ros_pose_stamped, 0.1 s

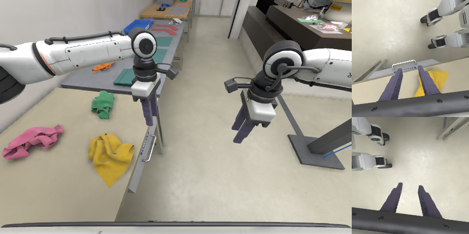R 395 -216 982, -5 1 -100, 98 -19 -5, 45. L 467 93 982, -13 3 -99, -97 19 14, 45. Base. Head 0 50. Camera 147 0 1369, 64 0 -77, 0 -100 0
right_pose: {position: {x: 0.3954, y: -0.2157, z: 0.9819}, orientation: {x: -0.772, y: -0.636, z: 0.017, w: 0.019}}
right_gripper: {position: 0.0449}
left_pose: {position: {x: 0.4669, y: 0.0928, z: 0.9819}, orientation: {x: 0.634, y: -0.771, z: -0.054, w: 0.043}}
left_gripper: {position: 0.0446}
base: {forward: 0.0000, left: 0.0000, turn_left: 0.000}
head: {pan: 0.001, tilt: 0.874}

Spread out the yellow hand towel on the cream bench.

right_pose: {position: {x: 0.3948, y: -0.2151, z: 0.9821}, orientation: {x: -0.772, y: -0.636, z: 0.016, w: 0.019}}
left_pose: {position: {x: 0.4667, y: 0.0932, z: 0.9820}, orientation: {x: 0.633, y: -0.771, z: -0.054, w: 0.043}}
base: {forward: 0.0001, left: 0.0000, turn_left: 0.103}
